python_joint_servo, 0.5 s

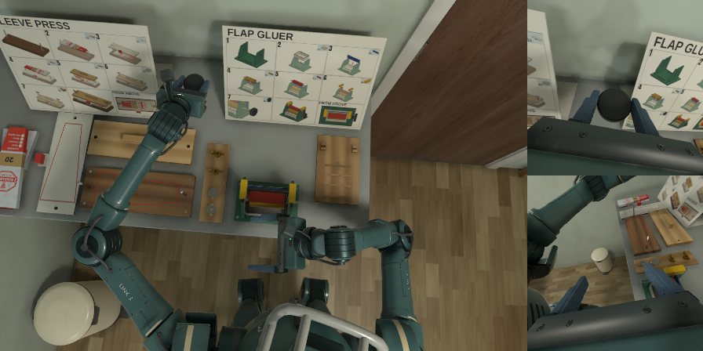R joints 62 10 -41 128 -102 85 11, 293 94 217, 0 84 -55, 100 0 0, 100. L joints 97 47 -82 80 -111 54 29, 697 274 211, 80 -14 -58, -16 -99 0, 54. Torso joints 375. Base. Camera 238 78 1122, 23 0 -97, 4 -100 1
right.servo_j([1.085, 0.170, -0.713, 2.241, -1.786, 1.483, 0.184])
right.gripper.move(0.100)
left.servo_j([1.689, 0.826, -1.428, 1.389, -1.943, 0.937, 0.499])
left.gripper.move(0.054)
torso.move(0.375)
base.move(0.000, 0.000, 0.000)

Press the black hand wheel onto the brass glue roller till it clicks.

right.servo_j([1.084, 0.171, -0.712, 2.242, -1.785, 1.483, 0.184])
left.servo_j([1.690, 0.825, -1.429, 1.389, -1.944, 0.938, 0.500])
left.gripper.move(0.044)
base.move(-0.041, -0.076, 0.073)
